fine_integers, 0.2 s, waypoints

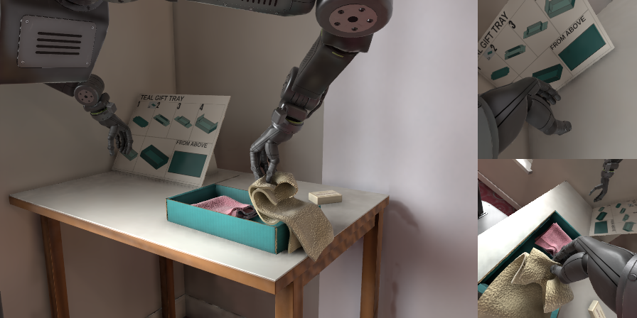R 431 -236 859, -2 -14 -99, 13 98 -14, 1, tips 14 39 102, 18 52 106, 5 52 106, -10 45 102, -23 46 92. L 526 317 853, -9 0 -100, -100 -4 9, 43, tips 12 -12 105, 18 -67 105, 3 -68 105, -11 -68 102, -24 -69 92. Base. Camera -332 -656 1082, 82 53 -20, 54 -84 -1
43117,-23644,85874,-2009,-31137,2208,108,1433,3852,10163,1835,5231,10567,473,5209,10572,-1041,4452,10196,-2273,4599,9211,52609,31675,85293,22185,-21337,-917,4308,1216,-1175,10469,1760,-6732,10540,320,-6754,10540,-1054,-6786,10198,-2356,-6929,9188,0,0,0

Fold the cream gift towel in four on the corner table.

43474,-20630,83941,-2009,-31166,2196,0,1960,7265,7606,1683,2558,9228,429,3718,9900,-1034,4398,10175,-2283,4686,9212,52619,31685,85259,22116,-21422,-907,4270,1235,-1292,10467,1755,-6693,10531,324,-6718,10540,-1040,-6768,10202,-2345,-6927,9189,-9,6,5
